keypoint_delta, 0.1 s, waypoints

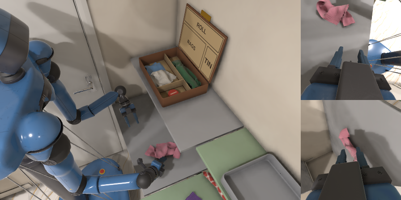R 10 1126 503, 42 61 67, -33 79 -52, 33. L -171 1102 760, 31 74 -60, -91 5 -40, 49. Base. Camera 1196, -4 75 65, 100 5 0

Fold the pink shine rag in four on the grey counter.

R461505495484503507492496509 L499500501 B500500500
